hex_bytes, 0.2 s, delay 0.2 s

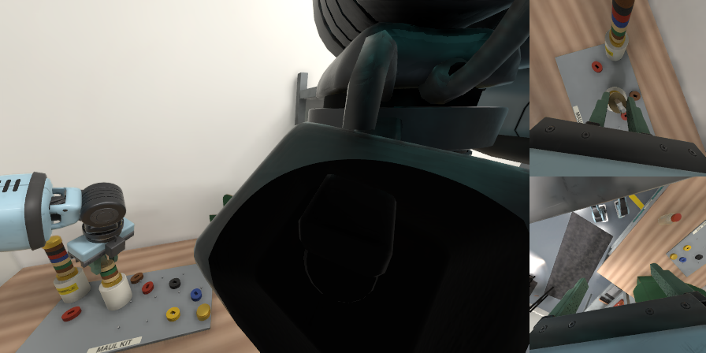R 56 149 88, 0 100 0, -93 0 36, 110. L -419 372 357, -39 91 14, 31 -1 95, 30. Base. Camera 523, 0 34 94, 100 0 0

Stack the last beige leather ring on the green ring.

8008008008008008000007FC8008098008008009EF800800800
